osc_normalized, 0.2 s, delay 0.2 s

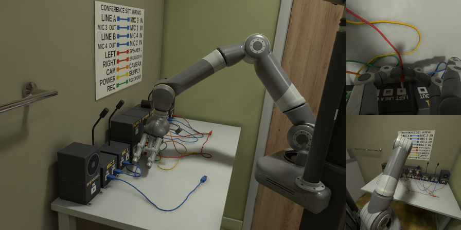R 485 421 33, 4 13 -99, -57 82 8, 0, tips 0 -14 157, 30 116 165, 0 9 159, -30 116 165. Camera -430 1059 574, 74 -60 -30, -61 -79 7

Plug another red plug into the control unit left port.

[0.021, 0.014, 0.000, 0.021, -0.004, -0.014, 1.00, 0.000, 0.000, 0.000, 0.000, -0.002, 0.006, 0.000, 0.000, 0.000, 0.000, -0.007, 0.005]
